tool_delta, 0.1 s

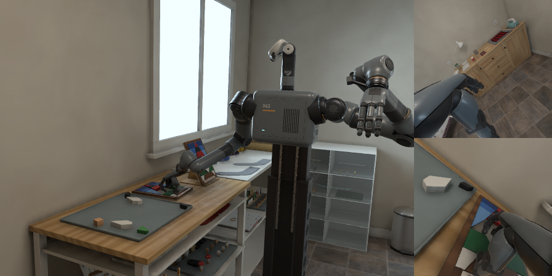R -182 580 1818, 0 100 -1, -87 1 49, 23, tips 17 20 108, 26 74 109, 6 45 65, -13 42 58. L 496 127 1077, 0 100 0, 47 0 88, 96, tips 17 13 122, 29 -106 123, 6 -107 125, -18 -107 121. Base. Camera 603, 0 15 99, 100 -3 0

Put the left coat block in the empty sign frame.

R501498501500500500485t501503499i500495499m500500500r500499501 L500500500 B500500500
